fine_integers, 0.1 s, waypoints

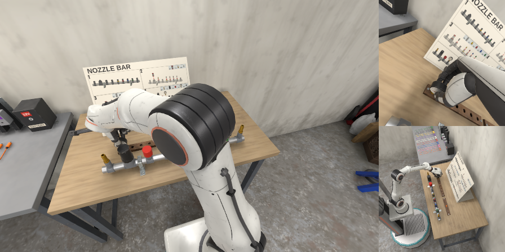R 607 326 82, 0 0 -100, 100 0 0, 23, tips 21 41 177, 34 85 178, 9 85 178, -14 57 93, -31 55 85. Base. Camera 20 135 680, 69 -20 -70, -28 -96 0
60673,32644,8188,22224,22192,-7,2274,2109,4103,17688,3368,8549,17800,923,8464,17778,-1399,5705,9342,-3051,5540,8452,0,0,0

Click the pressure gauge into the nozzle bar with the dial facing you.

60672,32638,8184,22224,22191,-8,640,2190,4922,17492,3331,8280,17719,873,8208,17673,-1400,5706,9196,-3049,5554,8470,6,5,0
